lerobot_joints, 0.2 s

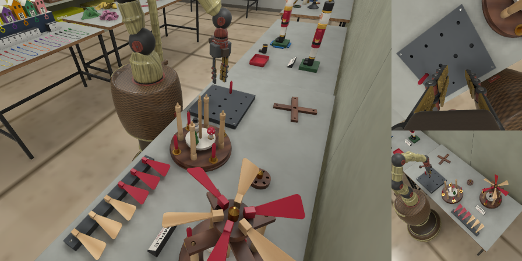R joints -17 -11 34 116 -2 40 49, 401 106 160, 0 -2 -100, -52 -86 2, 39. Torso joints 194. Base. Camera 814 -846 726, -38 65 -66, 87 48 -3
{"j1.pos": -16.7, "j2.pos": -10.6, "j3.pos": 34.3, "j4.pos": 116.2, "j5.pos": -1.6, "j6.pos": 40.3, "j7.pos": 49.0, "grip.pos": 29, "t1.pos": 194.5, "forward.pos": 0.0, "left.pos": 0.0, "turn_left.pos": 0.0}

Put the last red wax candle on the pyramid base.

{"j1.pos": -23.2, "j2.pos": -7.2, "j3.pos": 34.5, "j4.pos": 112.9, "j5.pos": 0.0, "j6.pos": 39.6, "j7.pos": 51.5, "grip.pos": 29, "t1.pos": 194.5, "forward.pos": 0.1, "left.pos": 0.0, "turn_left.pos": 0.0}
